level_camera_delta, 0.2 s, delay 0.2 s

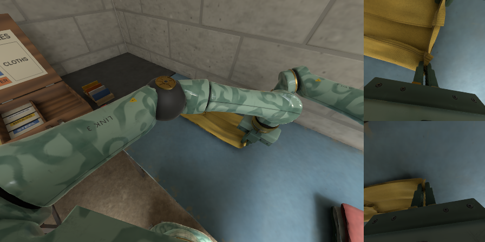R 338 428 369, -7 100 4, 76 8 -64, 7. L 249 428 265, 1 99 12, 77 7 -63, 7. Base. Camera 1298, 0 76 65, 100 0 0

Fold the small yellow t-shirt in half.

R497453503499500499501 L497453502499500499501 B500500500
